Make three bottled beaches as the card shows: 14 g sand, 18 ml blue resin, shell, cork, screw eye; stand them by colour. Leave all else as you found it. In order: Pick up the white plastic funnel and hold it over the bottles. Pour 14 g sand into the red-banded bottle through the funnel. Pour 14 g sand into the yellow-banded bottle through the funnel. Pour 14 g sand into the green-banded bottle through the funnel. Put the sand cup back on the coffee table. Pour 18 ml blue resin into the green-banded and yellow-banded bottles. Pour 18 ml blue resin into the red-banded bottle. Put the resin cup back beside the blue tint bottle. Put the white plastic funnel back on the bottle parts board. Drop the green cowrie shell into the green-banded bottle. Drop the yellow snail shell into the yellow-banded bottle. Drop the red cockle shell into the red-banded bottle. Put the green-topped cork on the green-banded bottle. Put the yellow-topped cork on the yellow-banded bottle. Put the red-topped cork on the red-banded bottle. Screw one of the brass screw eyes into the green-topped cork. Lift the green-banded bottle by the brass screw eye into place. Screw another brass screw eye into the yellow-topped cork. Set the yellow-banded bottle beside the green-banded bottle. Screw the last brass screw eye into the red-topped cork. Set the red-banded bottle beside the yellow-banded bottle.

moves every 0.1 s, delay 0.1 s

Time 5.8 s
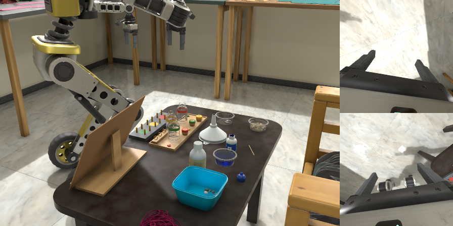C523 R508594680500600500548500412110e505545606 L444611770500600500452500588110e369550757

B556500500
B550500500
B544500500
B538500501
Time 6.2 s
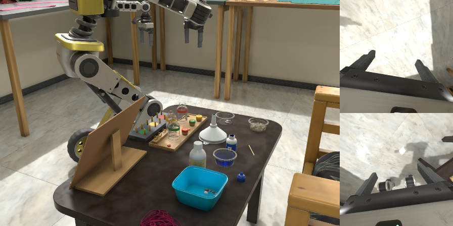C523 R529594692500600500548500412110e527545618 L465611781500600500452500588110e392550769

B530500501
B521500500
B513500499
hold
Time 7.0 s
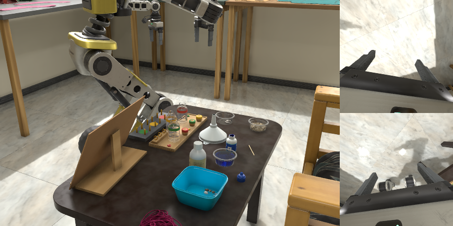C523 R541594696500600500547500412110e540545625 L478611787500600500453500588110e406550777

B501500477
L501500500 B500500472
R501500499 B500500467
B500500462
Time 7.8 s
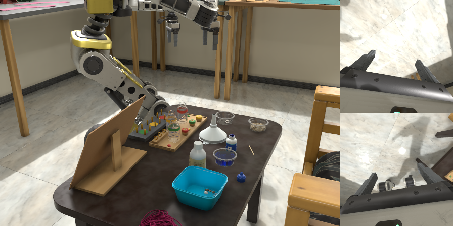C523 R546594672500600500527500404110e531545604 L504611774500600500473500596110e430550780

B500500441
L501500500 B500500438
B500500435
B500500431
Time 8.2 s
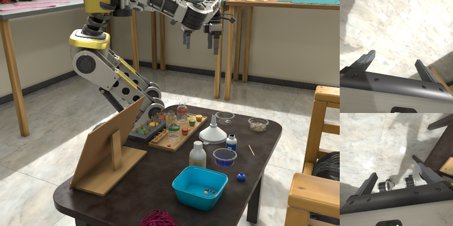C523 R547594652500600500509500400110e520545588 L525611760500600500491500600110e452550779

B500500428
R499500499 B500500426
B500500423
R500500500 B500500421
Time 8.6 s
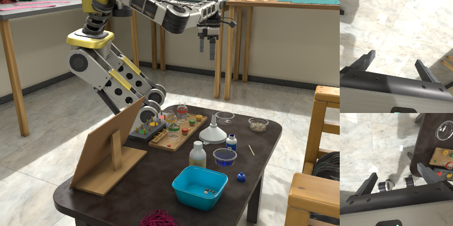C523 R543594627500600500486500401110e502545571 L545611737500600500514500599110e479550772

B500500420
B500500418
B500500417
B500500416
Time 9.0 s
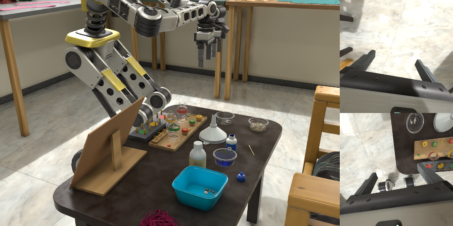C523 R531594601500600500462500408110e478545557 L562611707500600500538500592110e506550758

B500500416
B500500416
B500500416
B500500416
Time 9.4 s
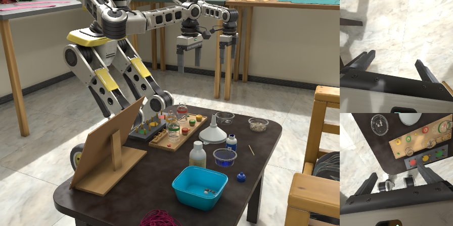C523 R513594578500600500439500421110e451545550 L570611673500600500561500579110e529550736

B500500416
B500500418
B500500420
B500500421
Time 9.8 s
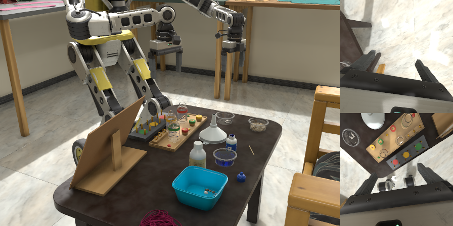C523 R490594561500600500421500439110e422545549 L569611638500600500579500561110e546550710

B500500423
B500500425
B500500428
B500500431
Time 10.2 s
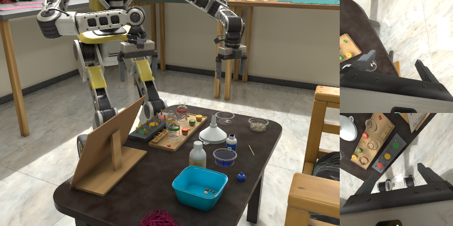C523 R466594551500600500409500459110e397545555 L560611607500600500591500541110e555550682

B500500434
B500500437
B500500440
B500500444
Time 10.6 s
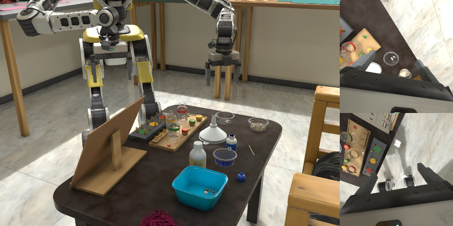C523 R443594547500600500402500478110e376545566 L548611583500600500598500522110e557550657

B500500449
B500500453
B500500457
B500500462
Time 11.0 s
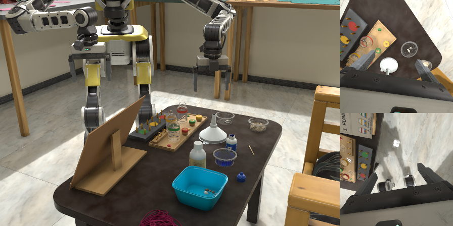C523 R426594547500600500400500494110e362545576 L534611566500600500600500506110e555550637

R501500500 L501500501 B500500466
B500500471
B500500476
B500500481
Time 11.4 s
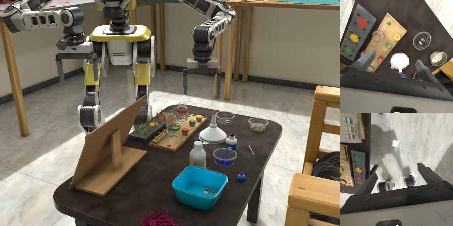C523 R415594548500600500400500504110e354545585 L525611557500600500600500496110e553550625

B500500486
B500500492
B500500497
hold
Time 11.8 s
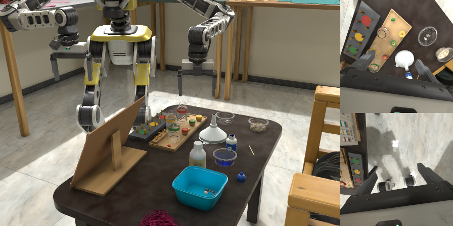C523 R411594549500600500400500508110e351545588 L521611554500600500600500493110e551550619

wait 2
R500502500
R500504500e500504500 L500499500e501502500
R500507500e500507500 Le502505500
R500508500e500509500 Le502506499
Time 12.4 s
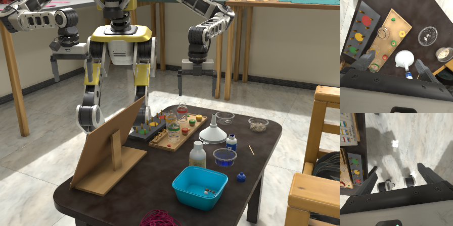C523 R411595549500600500400500508110e351546589 L521611554500600500600500493110e551550619

R500510500e500511500 Le502507499
R500512500e500513500 Le502508499
R500514500e500514500 Le503509499
R500516500e500516500 Le503510499
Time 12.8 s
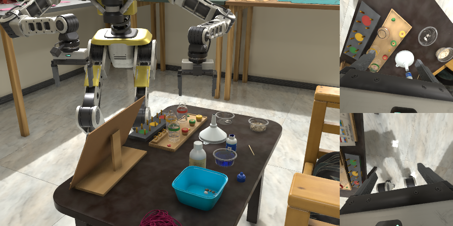C523 R411600549500600500400500508110e351550588 L521611554500600500600500492110e552554619

R500517500e500517500 Le503512498
R500518500e500519500 Le503513498
R500519500e500520500 Le502513498
R500521500e500520500 Le502513498
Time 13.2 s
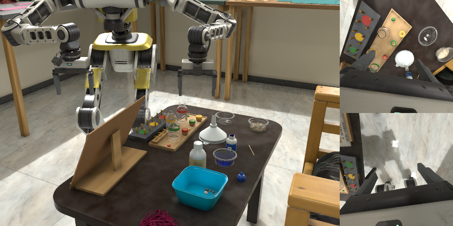C523 R411608549500600500400500508110e351558588 L521611554500600500600500493110e553559618

R500522500e500520500 Le502514497
R500522500e500521500 Le502515497
R500521500e500521500 Le501515497
R500521500e500521500 Le501515497
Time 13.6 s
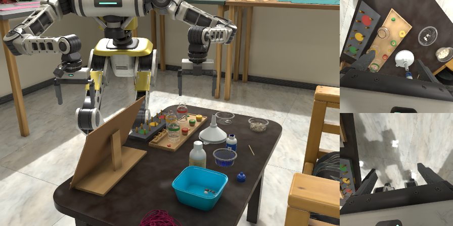C523 R411618549500600500400500508110e351567588 L521611554500600500600500493110e554565617

R500521500e500521500 Le501515496
R500521500e500521500 Le500516496
R500520500e500520500 Le500516496
R500519500e500520500 Le500516495
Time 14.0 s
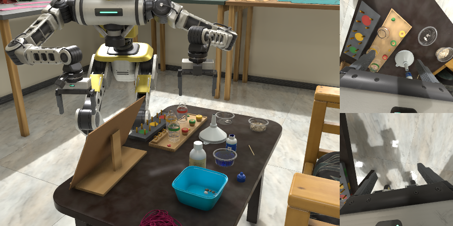C523 R411627549500600500400500508110e351577589 L521611554500600500600500493110e555572616

R500518500e500520500 Le500516495
R500517500e500519499 Le499516495
R500515500e500516499 Le499514495
R500513500e500513500 L500501500e499511496
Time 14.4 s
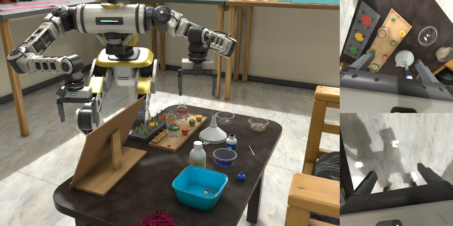C523 R411635549500600500400500508110e351586589 L521611554500600500600500493110e555579614

R500512500e500511500 Le499509496
R500511500e500510500 Le499508497
R500508500e500508500 Le499507497
R500505500e500506500
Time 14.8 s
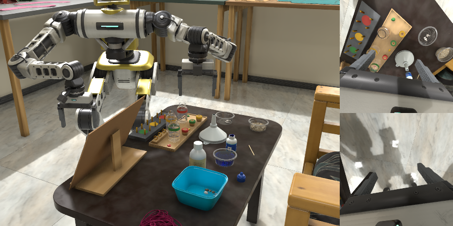C523 R411640549500600500400500508110e351591588 L521611554500600500600500493110e554583612

R500503500 L500501500
hold
hold
hold
R505499500500506497500 L506502491496502501500e504493504
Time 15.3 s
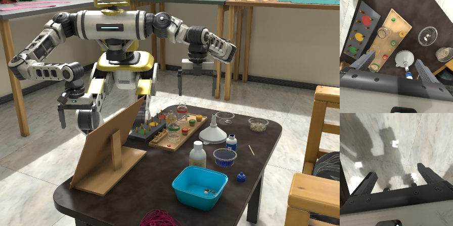C523 R411641549500600500400500508110e351592588 L521611554500600500600500493110e554584612

R511496500500513494500 L514503481491504502500e508488509
R518493500501521489500 L523505469485506502500e509489513
R525490500503529485460 L529506460481508502460e507494514
R528489500506533483460 L526504465484508502460e504496509
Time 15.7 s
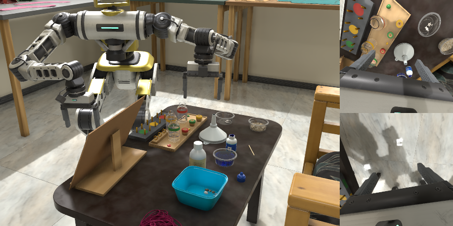C523 R416639549510600499404509526110e351594589 L527613546497599487599501487110e557581615

R529488500507533482460 L518503476488505501460
R528488500509533482460 L509502487493502500471
R528487500512532482462
R529487500514531482500
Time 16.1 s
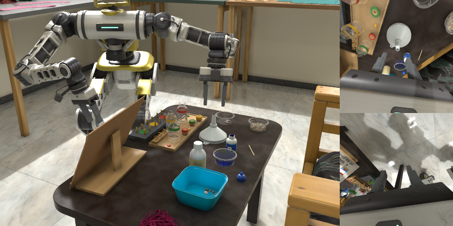C523 R428634549535594498434526571039e353600592 L535614534494595470598500479045e558580618

R529487501516530482500 L500500500500500500500
R528487500518529483500 L500500500
R528487500520528482500e514518510
R528487500522526482500e516519511
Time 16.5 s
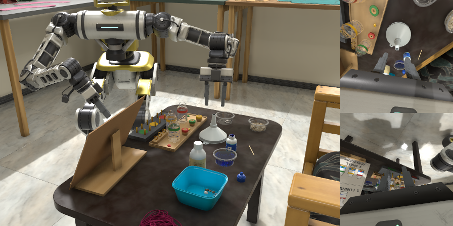C523 R441628549559581498481517597030e357606595 L535614534494595470598500479045e558580618

R527486500523525482500
R527485500525523482500
R527485501526521482500
R527486500528519482500
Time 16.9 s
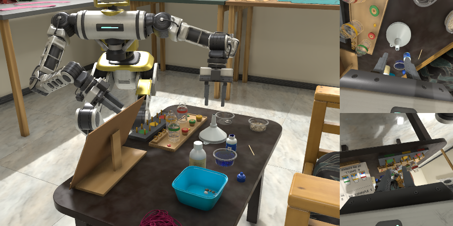C523 R453622549578562497519481596030e364614599 L535614534494595470598500479045e558580618

R526485500529518482500
R526485500530516482500e514509508
R526485501531513481500e505502502
R526485501532511481500e501499498
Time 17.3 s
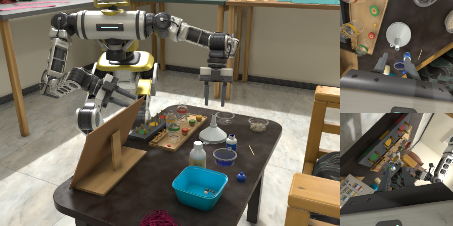C523 R465615549592539496530436570030e372619603 L535614534494595470598500479045e558580618

R525484500532509482500e502497496
R524485500532507482500e505497496
R522486500531505483500e506497496
R517490500524502487500e505497496
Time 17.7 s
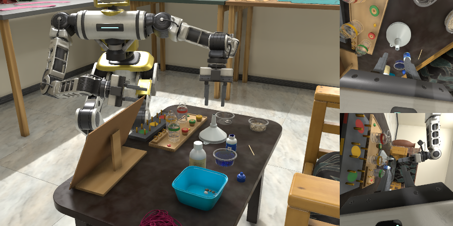C523 R476608549599513496514404526030e374618602 L535614534494595470598500479045e558580618

R511493500515501492500e504498497
R505496500507500496500e502499498
Re500499499
hold
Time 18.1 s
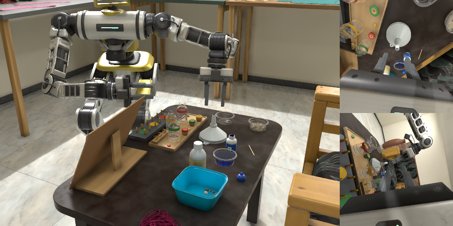C523 R482605549600500496500400500030e376617600 L535614534494595470598500479045e558580618

hold
hold
hold
L500506501
L500513501
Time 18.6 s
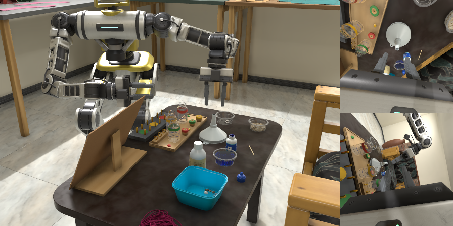C523 R482605549600500496500400500030e375617600 L535614534494595470598500479045e558580618

L500523500500501501500
L500530500500501501496
L500528500500500500500
L500521500500500500496
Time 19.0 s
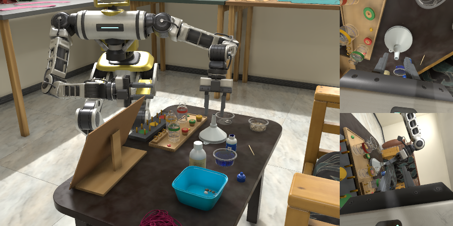C523 R482605549600500496500400500030e375617600 L535625535493595470597500478041e558582620

L499513500500500500500
L499507500
L500503500
hold
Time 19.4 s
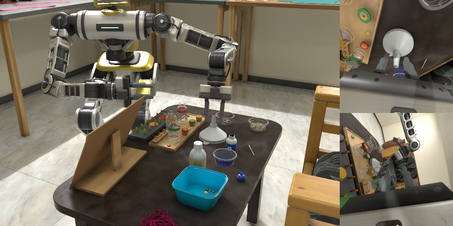C523 R482605549600500496500400500030e375617600 L535630534493595470598500478040e558584620

hold
L500500500500500500496
hold
L500500500500500500496
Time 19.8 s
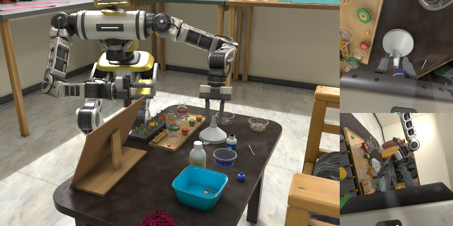C523 R482605549600500496500400500030e375617600 L535630534493595470598500478036e558584620

hold
L500500500500500500496
hold
L500500500500500500496
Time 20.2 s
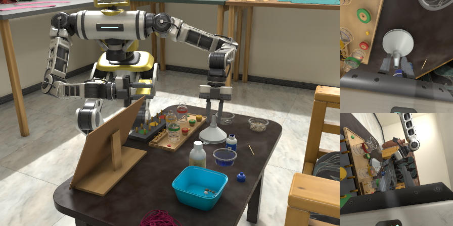C523 R482605549600500496500400500030e375617600 L535630534493595470598500478028e558584620

hold
L500500500500500500496
hold
L500500500500500500496
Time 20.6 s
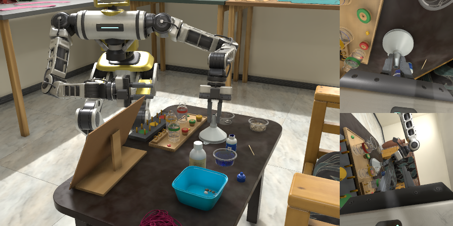C523 R482605549600500496500400500030e375617600 L535630534493595470598500478020e558584620

hold
L500500500500500500496
hold
L500500500500500500496
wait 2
L500493500
L499485501500501500500
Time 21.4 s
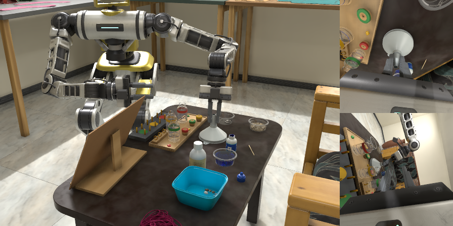C523 R482605549600500496500400500030e375617600 L535630534493595470598500478016e558584620

L493474503500507499500
L484466506500515500500
L476461510500524500500
L469461513500532500500
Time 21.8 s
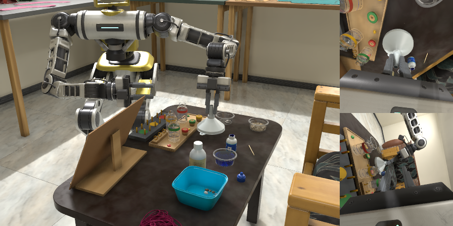C523 R482605549600500496500400500030e375617600 L532620536490595471594500467016e558581620

L466462514500535500500
L466462515501535500500
L467462515501535500500
L469465514500533501500e492492478
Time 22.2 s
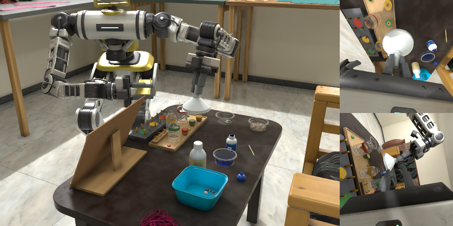C523 R482605549600500496500400500030e375617600 L517602542477595479566499425016e557579614

L476473511500525501500e495486483
L485482507500516500500e497488489
L492492503500508500500e498494494
Le500498499
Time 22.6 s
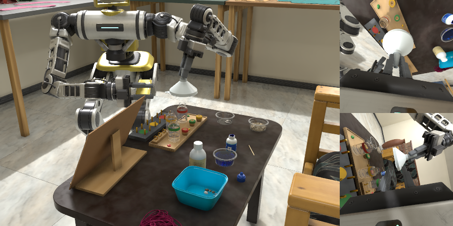C523 R482605549600500496500400500030e375617600 L507590547471595490532499405016e554575606

hold
hold
R505500500
R510500499500500499500e505496496
